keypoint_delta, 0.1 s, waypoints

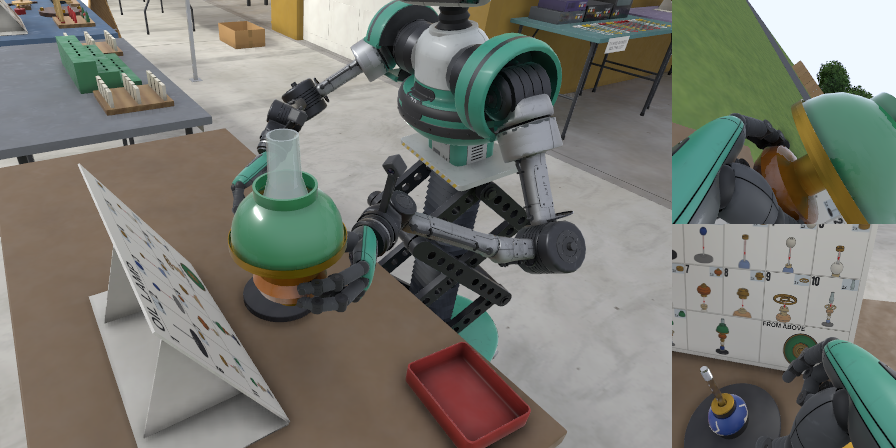R -113 496 754, 28 81 -51, -88 1 -47, 40, tips 15 9 125, 15 85 125, 6 43 74, -10 40 66, -22 39 59. L -30 374 465, -92 -5 -38, -38 -4 93, 80, tips 13 3 125, 23 -91 126, 5 -93 125, -8 -30 77, -22 -42 51. Base. Camera 618, 3 55 84, 100 -5 0

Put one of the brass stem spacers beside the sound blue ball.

R512492482492501495510500504t500505500i500496500m500500500r500500500l500500498 L500498503505500482497499509t506453497i499521499m501525496r500499503l501500501 B500500500
